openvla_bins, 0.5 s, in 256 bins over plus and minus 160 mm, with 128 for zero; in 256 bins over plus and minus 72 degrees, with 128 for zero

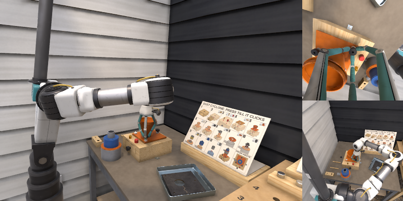R -30 214 1101, -3 95 30, -91 10 -41, 22, tips 0 -16 199, 15 9 199, -16 9 199. Base. Camera 579, 4 -98 -22

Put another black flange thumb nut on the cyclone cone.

128 128 128 128 128 128 37 128 120 130 140 133 131 116 136 132 128 128 128
